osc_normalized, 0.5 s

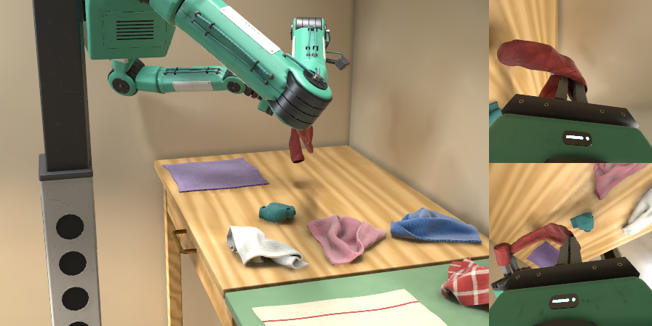R 477 -78 428, 5 15 -99, -52 -84 -16, 2. L 558 164 379, 85 -31 -42, 42 -6 90, 11. Base. Camera -136 -1748 846, 25 92 -30, 97 -26 0

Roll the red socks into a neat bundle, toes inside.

[-0.045, -0.149, 0.083, -0.091, 0.052, -0.081, 0.95, 0.000, -0.002, 0.001, 0.000, 0.000, 0.000, 0.81, 0.000, 0.000, 0.000]
